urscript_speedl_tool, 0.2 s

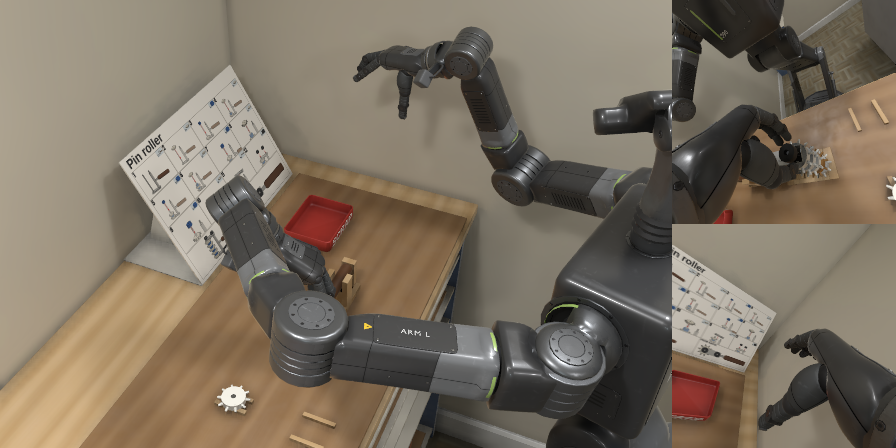R 98 768 1322, -30 92 24, -72 -38 57, 96, tips 15 -12 123, 21 106 124, 4 106 125, -13 107 122, -28 104 102. L -48 940 911, 0 100 0, -99 0 14, 33, tips 14 -23 125, 23 -71 125, 6 -71 126, -10 -40 66, -22 -39 60. Base. Camera 1100, 1 64 77, 100 -1 0

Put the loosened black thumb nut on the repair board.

speedl(in_tool([0.000, 0.000, 0.000, 0.00, 0.00, 0.00]), a=5) # right
rq_move(0) # right
set_thumb([0.000, 0.000, 0.000]) # right
set_index([0.000, 0.000, 0.000]) # right
set_middle([0.000, 0.000, 0.000]) # right
set_ring([0.000, 0.000, 0.000]) # right
set_little([0.000, 0.000, 0.000]) # right
speedl(in_tool([-0.001, 0.001, -0.002, 0.01, -0.01, -0.02]), a=5) # left
rq_move(200) # left
set_thumb([0.002, -0.025, 0.000]) # left
set_index([0.005, 0.043, 0.000]) # left
set_middle([0.000, 0.048, 0.000]) # left
set_ring([0.000, 0.000, 0.000]) # left
set_little([0.000, 0.000, 0.000]) # left
set_base([0.000, 0.000, 0.00])
